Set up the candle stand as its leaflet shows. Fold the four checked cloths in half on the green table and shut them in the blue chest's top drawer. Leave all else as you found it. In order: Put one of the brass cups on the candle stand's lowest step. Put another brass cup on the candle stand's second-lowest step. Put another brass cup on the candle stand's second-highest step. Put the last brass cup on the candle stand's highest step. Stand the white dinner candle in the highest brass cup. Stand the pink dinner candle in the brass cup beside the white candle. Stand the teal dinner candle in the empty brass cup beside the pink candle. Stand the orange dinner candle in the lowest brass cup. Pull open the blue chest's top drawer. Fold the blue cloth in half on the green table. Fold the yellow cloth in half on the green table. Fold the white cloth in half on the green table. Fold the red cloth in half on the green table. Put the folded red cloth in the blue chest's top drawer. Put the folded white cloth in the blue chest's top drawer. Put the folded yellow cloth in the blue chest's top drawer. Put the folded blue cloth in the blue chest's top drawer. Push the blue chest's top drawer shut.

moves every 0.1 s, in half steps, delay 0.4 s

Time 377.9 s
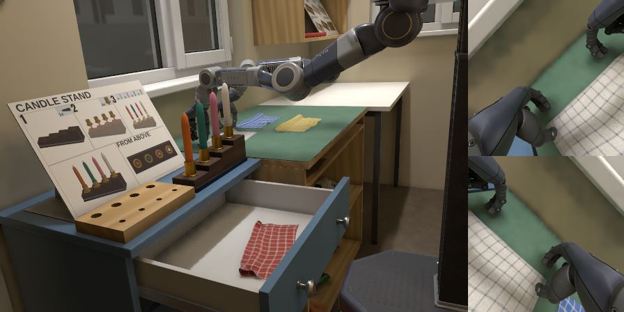C517 R488583637506600498406507534040t515520624i524575625m506574625r490540566l479539559e588533628 L464583593506600496579493439040t515481624i523426625m506426625r490460566l478461560e540533528

R504510500 L503508497
R503508497 L503510499
R503508499 L503508499
R503506499 L503504497
Li500499500
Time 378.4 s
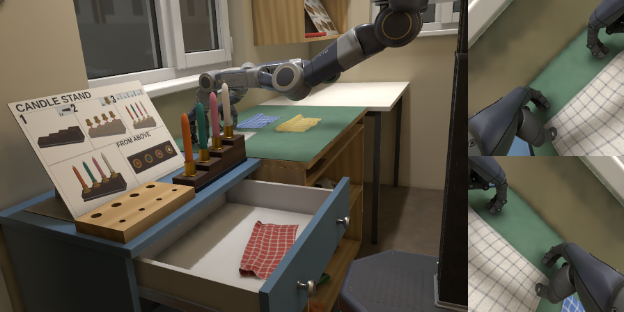C517 R488586636506600498406507534040t515520624i524575625m506574625r490540566l479539559e588534628 L463586593506600496579493439040t515481624i523426625m506426625r490460566l478461560e540533529

L503504497
hold
hold
R507504499t500505500i500496500m500496500 L506504496500500500500t500494500i500504500m500504500
R510504498 L509504495
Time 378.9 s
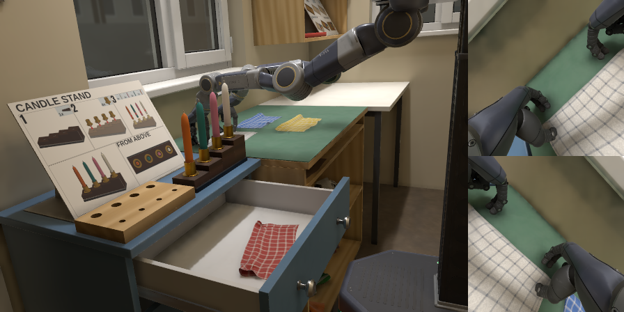C517 R488588636506600498406506534040t515520624i524574625m506574625r490540566l479539559e588534627 L463588593505600496579493439040t515481624i523426625m506426625r490460566l478461560e541533529

R510504498500500500500m500495500 L510504493500500500500t500495500m500504500
R512504497502500501500t500503500i500495500m500496500 L510504491501500503500t500495500i500505500m500504500
R512504497t500503500i500495500m500496500 L510504491t500496500m500504500
R512504497500500500500t500503500i500495500m500496500 L510502493t500496500i500505500m500504500
R512504499500500500500t500503500i500494500m500496500 L510504493500500500500t500496500i500506500m500504500
R512504499500500500500t500503500i500494499m500495500 L508504492t500496500i500505500m500504500
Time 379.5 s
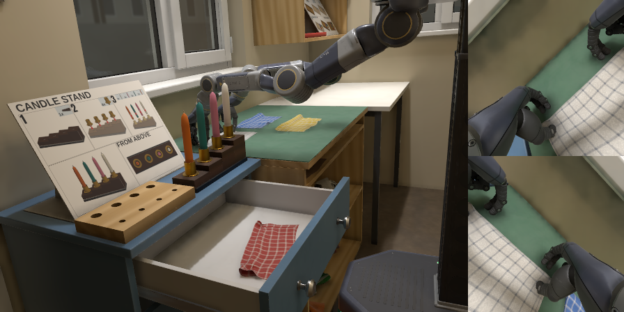C517 R488588636505600498406505534033t515524624i524573625m506570625r490540566l479539559e590536628 L464588593504600497579495439031t515475625i523428625m506430625r490460566l478461560e541535527

R511504496502500501500t500503500i499493499m500495500 L510504493500500500500t500496500i500506500m500504500
R511504496t500503500m500495500 L510504493499500502500t500496500i500507499m500504500
R510502498500500500500t500503500i500495500m500495500 L510504493t500496500i500508499m500504500
R510502498t500503500i500496500m500495500 L510504493500500500500t500496500i500507499m500505500
R507502499500500500500t500503500i500495500m500494500 Lt500496500i500505500m500505500
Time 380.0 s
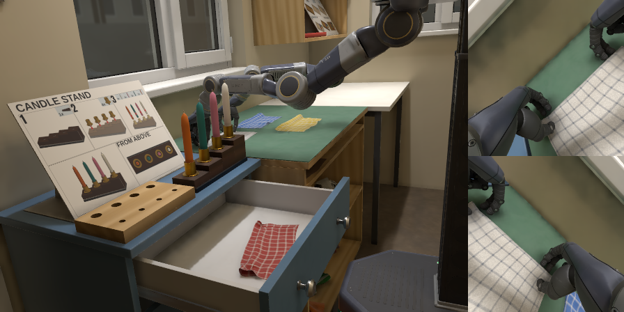C517 R490588635503600499406503534023t515529624i524569626m506563625r490540566l479539559e592538629 L465588592503600498579497439020t515469625i524432626m506436625r490460566l478461560e542539524

Rt500504500i500495500m500494499 L503502497500500500500t500496500i500505500m500505500
R504504500t500504500i500494500m500493499 Lt500496500i499506500m500505500
Rt500504500i500494499m500494499 Lt500495500i499507500m500506500
Rt500505500i499493499m500493499 Lt500493499i499508499m500507499
Rt500505500i499492499m500493499 Lt500492499m500508498
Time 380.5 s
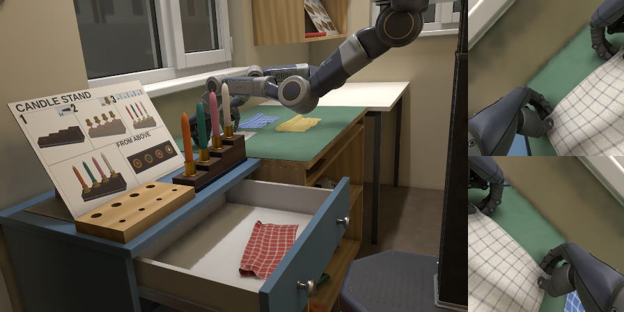C517 R491588635502600499406502534012t515533624i524562626m506557626r490540566l479539559e594540630 L466588591501600499579498439006t515462624i524441626m506442626r490460566l478461560e543542522

Rt500506499 L504506495t500494499i499505498m500505498
Rt500508499i500493499m499497498 Lt501485494i497510496m499509495r500500498l501499499
Rt500503499i500493499m499498498 Lt502473488i496516494m498514492r500500497l501499497
Ri499493498 Lt504466482i495520492m497518489r500500497
Rt501515495i497493497m499490496r500501499l500500499 Lr500500497l501500497
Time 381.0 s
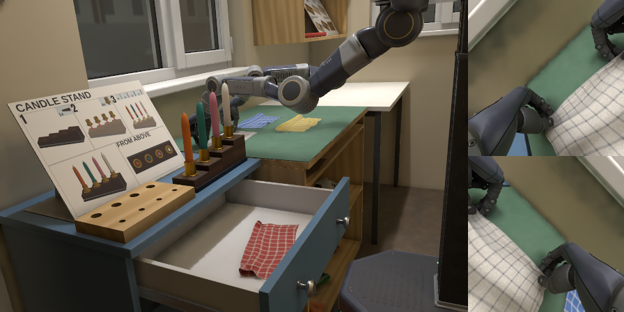C517 R491588635501600499406502534004t515535625i524557626m507552627r490540566l479539559e594540630 L466588591501600499579499439000t515461626i525445627m507447627r490460566l478461560e543542522

Rt503526490i495489495m498485493r500500497l500500497 Lt503467483m498517490r500500497
Rt504535484i494484493m497481490l501500497 L502506495r500500497l500500498
Rr500500497 Lr500500497l500500498
Rm497482489r500500497l501501498 Ll500500498
Rt504534484m497481489r500500497l500501498 Lr500499497l500499498
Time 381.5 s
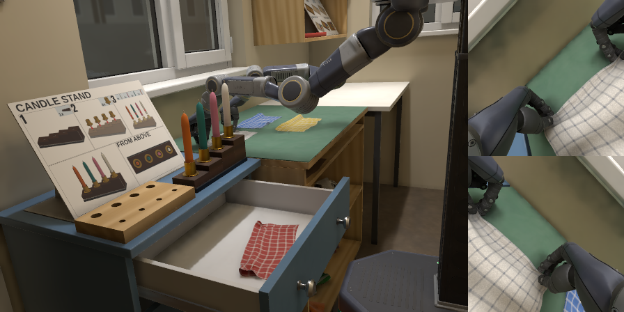C517 R491588635502600499406502534000t515537625i525551626m507552626r490540566l479539559e594540630 L466588591501600500579499439000t515459625i523448626m507448626r490460563l479460557e543542522

Rr500500497l500500498 Ll500499498
R504502500r500500497l500500498 L501504494
R504500500t505535484l500501498 L501500494r499499499l500499499
R504496500r500501498l500501498 L501498494
R504494500 L501496494r500499499l500499499
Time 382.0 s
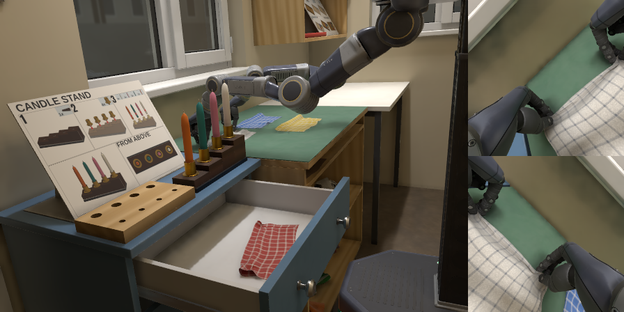C517 R491588635501600499406502534000t514538625i528550625m507551627r490540561l479540555e594540630 L466588592501600500579499438000t515459625i522447626m506449626r490460559l479460553e543542522

R504492500l500501499 L502492495r500499499
R504490500r499501499l500501499 L502490496e493492495
R504486500 L503488497r500499499
R504482500r499501499 L503482497
R506472501501500503500r500502499e500490511 L504470495
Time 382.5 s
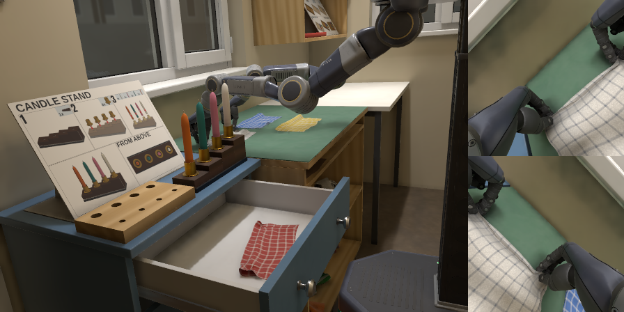C517 R491587635502600499406502534000t515539625i528550625m507551627r491541557l479541552e594540630 L466587591502600499579498439000t515459625i522447626m506449626r490458557l478458551e543542522

R507460499 L507456494501500503500
R511448496 L510446493
R511440494 L510442493
R513438495 L512438492502500501500
R518440495502500501500 L516440489
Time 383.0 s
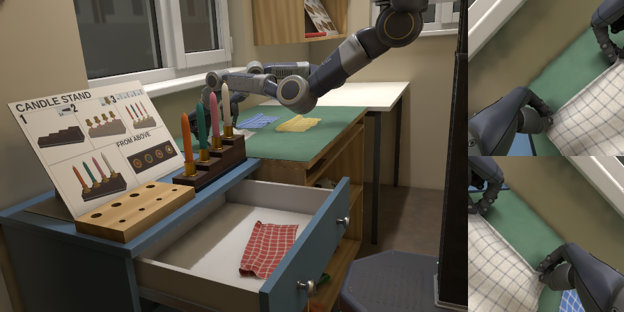C517 R492583635501600500406501534000t515539625i528550625m507551627r490542556l478542551e595540632 L467583591502600499579498439000t515459625i522447626m506449626r490457556l478458551e542541521

R527446488 L524446484
R534452482500500500500t504535483 L535450480
R539458480 L541458476
R543462477e513502515 L543460473
R548468475 L547468473
